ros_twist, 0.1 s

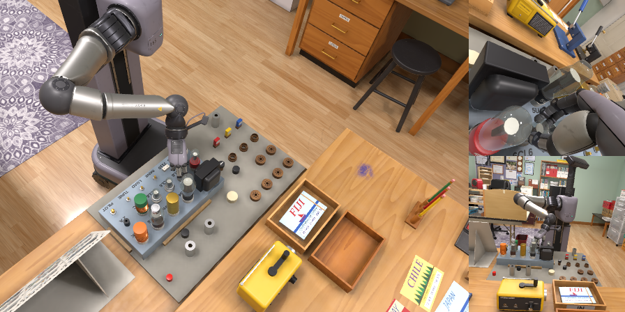R 414 -326 108, 2 0 -100, 51 -86 1, 12, tips 13 26 105, 21 51 106, 6 51 105, -8 36 46. Base. Camera 733 -843 1089, -17 54 -82, 89 44 11

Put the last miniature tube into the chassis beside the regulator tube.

twist: {linear: {x: 0.000, y: -0.003, z: -0.015}, angular: {x: 0.00, y: 0.00, z: 0.00}}
gripper: {position: 0.000}
thumb: {thumb_x: 0.000, thumb_y: 0.000, thumb_z: 0.000}
index: {index_x: 0.000, index_y: 0.000, index_z: 0.000}
middle: {middle_x: 0.000, middle_y: 0.000, middle_z: 0.000}
ring: {ring_x: 0.000, ring_y: 0.000, ring_z: 0.000}
cmd_vel: {linear: {x: 0.000, y: 0.000}, angular: {z: 0.00}}
